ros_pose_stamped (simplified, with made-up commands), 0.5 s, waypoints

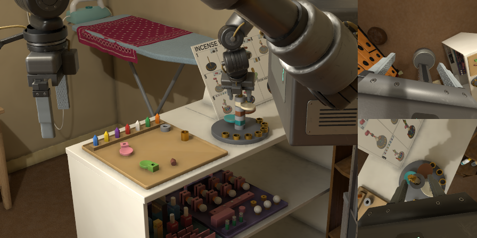R 155 -735 922, -12 -55 -83, -98 21 0, 53. L 547 285 1301, 0 0 -100, 0 -100 0, 110. Camera 310 1188 1688, 3 -91 -40, -100 -2 -3
right_pose: {position: {x: 0.1553, y: -0.7349, z: 0.9222}, orientation: {x: 0.600, y: -0.744, z: 0.185, w: 0.227}}
right_gripper: {position: 0.0529}
left_pose: {position: {x: 0.5474, y: 0.2852, z: 1.3010}, orientation: {x: 1.000, y: 0.000, z: 0.000, w: 0.000}}
left_gripper: {position: 0.1100}

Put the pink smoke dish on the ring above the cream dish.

right_pose: {position: {x: 0.2348, y: -0.6932, z: 0.9422}, orientation: {x: 0.733, y: -0.622, z: 0.209, w: 0.176}}
right_gripper: {position: 0.0509}
left_pose: {position: {x: 0.5475, y: 0.2853, z: 1.3009}, orientation: {x: 1.000, y: 0.002, z: 0.000, w: 0.000}}
